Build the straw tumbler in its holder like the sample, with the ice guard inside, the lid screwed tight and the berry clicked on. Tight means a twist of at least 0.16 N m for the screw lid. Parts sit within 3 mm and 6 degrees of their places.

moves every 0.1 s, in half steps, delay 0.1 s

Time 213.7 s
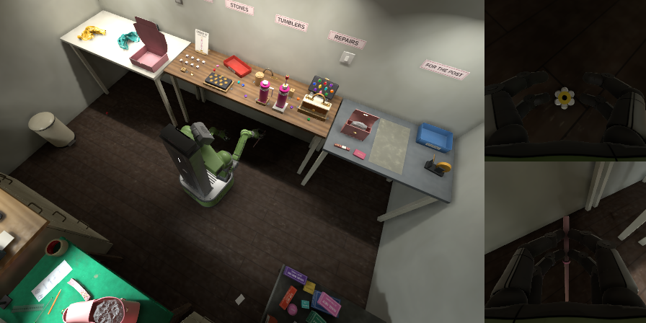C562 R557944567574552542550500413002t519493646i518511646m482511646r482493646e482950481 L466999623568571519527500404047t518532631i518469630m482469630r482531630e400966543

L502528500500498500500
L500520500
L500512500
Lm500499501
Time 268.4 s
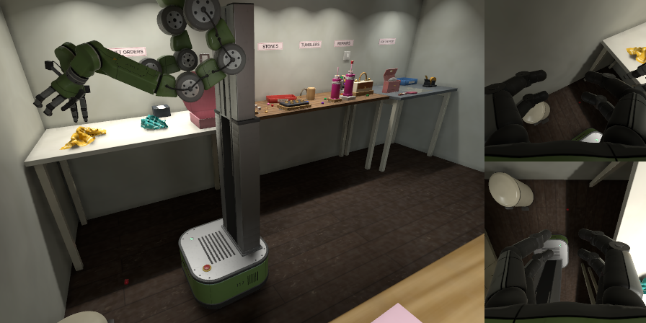C525 R325567527492600496454500589042t519471646i518528646m482529646r482471647e397523564 L337545472424564503504500600053t518535635i518466635m482465634r482535634e455532487

B511500501
B507500500
hold
hold
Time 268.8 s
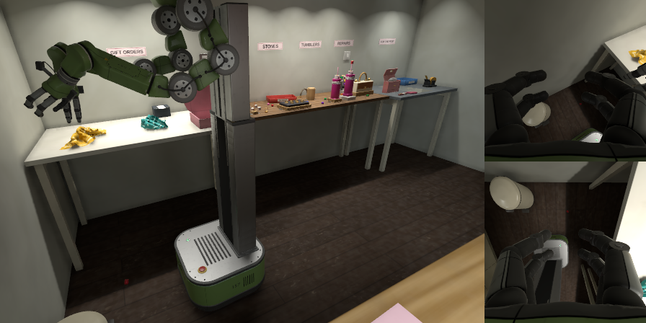C525 R320567525492600496454500589042t519471646i518528646m482529646r482471647e392523562 L332545469423564503504500600053t518535635i518466635m482465634r482535634e451532485

hold
R503500501 L503500501
R500506500e496506498 L500506500e497506499
R500512500e497512499 L499512498e497514499
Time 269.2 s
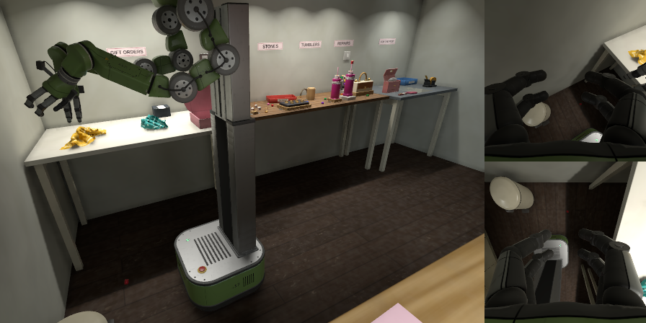C525 R320567525492600496454500589042t519471646i518528646m482529646r482471647e392523562 L333545470423564503504500600053t518535635i518466635m482465634r482535634e450532485

R500518500e497520499 L500520500e497520499
R502524499e499526498 L503524501e500526500
R503530501e499534498 L504530502e500534500
R504538502e500540500 L503536501e497540499
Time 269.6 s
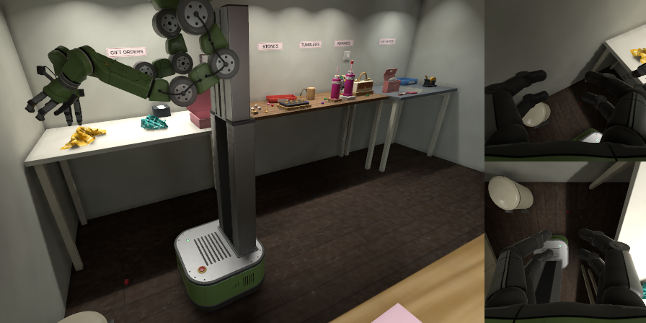C525 R320572525492600496454500589042t519471646i518528646m482529646r482471647e392529562 L332550469423564503504500600053t518535635i518466635m482465634r482535634e450538485

R503544501e500544500 L503544501e497542499
R503548501e499546498 L503548501e500544500
R502552499e500548500 L503552501e500546500
R503550501e500548500 L503552501e500548500
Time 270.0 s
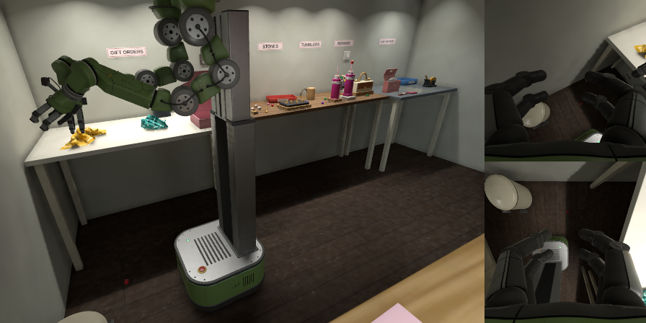C525 R320581525492600496454500589042t519471646i518528646m482529646r482471647e392536562 L332558470423564503504500600053t518535635i518466635m482465634r482535634e451545485

R503546501e499548498 L503548501e500548500
R503542501e497546499 L503542501e497546499
R503544501e497546499 L503544501e497546499
R501544502e497544499 L503544501e497546499
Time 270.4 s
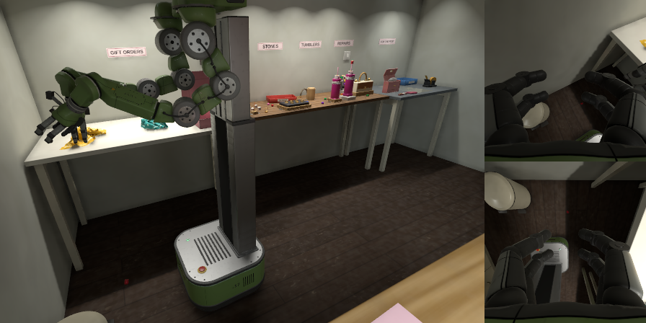C525 R320593525492600496454500589042t519471646i518528646m482529646r482471647e392549562 L332570470423564503504500600053t518535635i518466635m482465634r482535634e451558485

R501544502e497544499 L503544501e497544499
R502540499e497542499 L500540500e497542499
R502542499e499542498 L500542500e497542499
R503540501e499542498 L503540501e497542499
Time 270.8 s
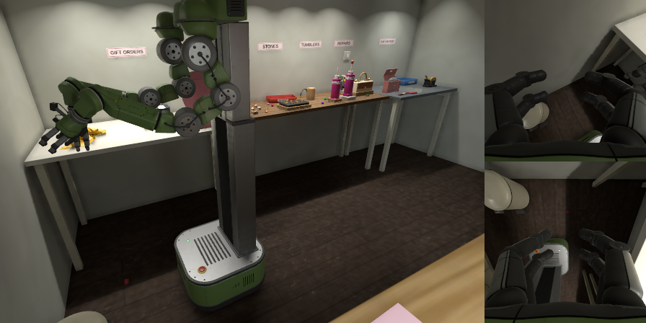C525 R320602525492600496454500589042t519471646i518528646m482529646r482471647e392558562 L332579469423564503504500600053t518535635i518466635m482465634r482535634e451567485

R503538501e497542499 L503538501e499542498
R501540502e497542499 L503540501e500542500
R501542502e497542499 L503542501e500542500
R503542501e499542498 L503542501e499542498
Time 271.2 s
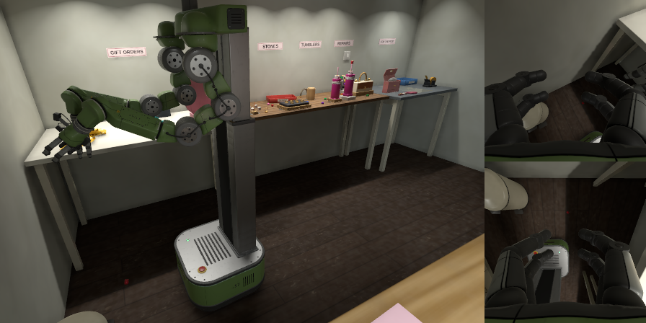C525 R320610525492600496454500589042t519471646i518528646m482529646r482471647e392565562 L332587469423564503504500600053t518535635i518466635m482465634r482535634e451574485

R502540499e499542498 L501540502e497542499
R502538499e499542498 L501538502e497542499
R503540501e499542498 L502542499e499542498
R503542501e500542500 L502542499e500542500
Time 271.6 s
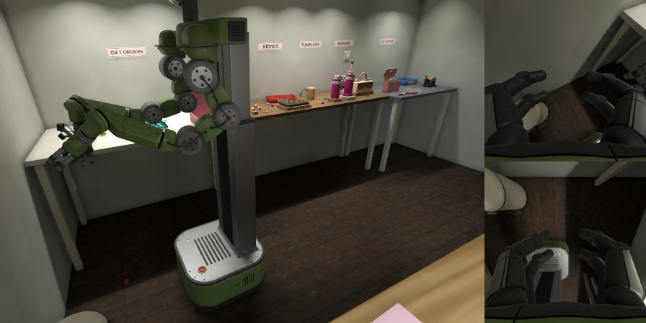C525 R320619525492600496454500589042t519471646i518528646m482529646r482471647e392574562 L332596470423564503504500600053t518535635i518466635m482465634r482535634e451583485

R501540502e497540499 L503540501e500540500
R501538502e497540499 L503538501e498540501
R501538502e497540499 L503538501e497540499
R502538499e499540498 L501538502e497540499
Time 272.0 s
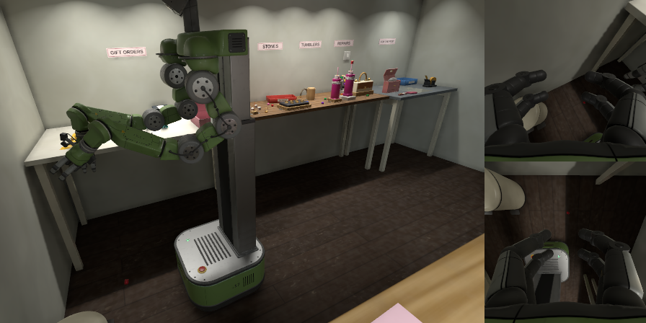C525 R320628525492600496454500589042t519471646i518528646m482529646r482471647e392582562 L332605469423564503504500600053t518535635i518466635m482465634r482535634e451591485

R502536499e499538498 L501536502e497538499
R503536501e499538498 L502536499e497538499
R503538501e500540500 L502538499e499540498
R501538502e497540499 L503538501e497540499
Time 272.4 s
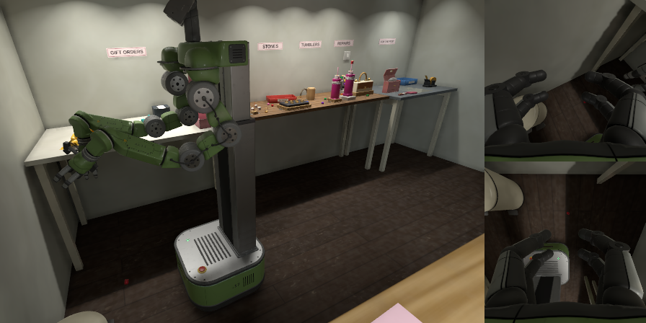C525 R320636525492600496454500589042t519471646i518528646m482529646r482471647e392591562 L332613469423564503504500600053t518535635i518466635m482465634r482535634e451600485

R500538500e497540499 L501538502e500540500
R500540500e499540498 L501538502e500540500
R503538501e500540500 L503538501e500540500
R503536501e500538500 L503538501e499540498
